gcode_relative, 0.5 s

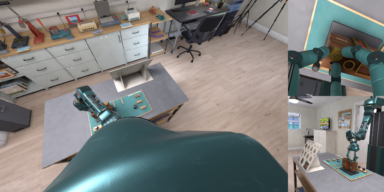R 510 271 141, 1 -1 -100, -7 -100 1, 25, tips 0 -21 152, 17 10 152, -19 11 152. Base. Camera 92 -24 858, 46 -17 -87, -35 -94 0

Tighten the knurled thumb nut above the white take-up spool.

G91 G1 X0.4 Y0.2 Z-0.3 A0.2 B0.2 C53.2 S23.6
M100 (thumb) 0.0 2.2 0.5
M100 (index) -1.7 -1.5 0.6
M100 (middle) 2.2 -1.0 0.5
